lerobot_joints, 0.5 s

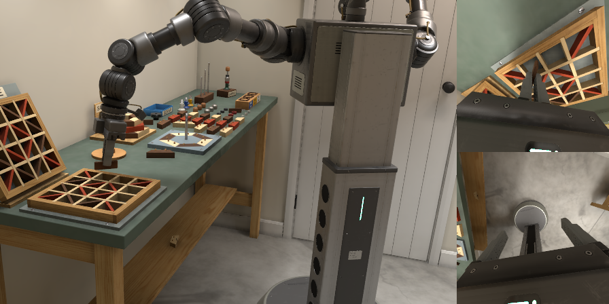R joints 134 21 -99 129 -68 36 -158, 367 -120 303, 0 0 -100, 0 -100 0, 110. L joints 69 139 -119 72 -46 20 139, -222 794 78, -6 16 -99, -95 -31 1, 6. Torso joints 772. Base. Camera -1470 704 505, 93 -18 -30, -18 -98 5
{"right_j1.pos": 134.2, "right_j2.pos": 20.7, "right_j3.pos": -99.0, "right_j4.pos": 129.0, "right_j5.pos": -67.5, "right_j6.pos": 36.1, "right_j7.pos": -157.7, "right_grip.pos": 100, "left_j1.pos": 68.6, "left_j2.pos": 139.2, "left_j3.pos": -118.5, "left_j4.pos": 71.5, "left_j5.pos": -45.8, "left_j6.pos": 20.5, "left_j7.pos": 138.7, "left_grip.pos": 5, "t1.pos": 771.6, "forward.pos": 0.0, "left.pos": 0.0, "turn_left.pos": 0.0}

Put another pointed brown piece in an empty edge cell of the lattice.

{"right_j1.pos": 134.2, "right_j2.pos": 20.9, "right_j3.pos": -99.1, "right_j4.pos": 129.1, "right_j5.pos": -67.5, "right_j6.pos": 36.1, "right_j7.pos": -157.8, "right_grip.pos": 100, "left_j1.pos": 71.2, "left_j2.pos": 140.0, "left_j3.pos": -119.5, "left_j4.pos": 73.5, "left_j5.pos": -43.9, "left_j6.pos": 15.4, "left_j7.pos": 139.2, "left_grip.pos": 0, "t1.pos": 771.6, "forward.pos": 0.1, "left.pos": 0.0, "turn_left.pos": 0.0}
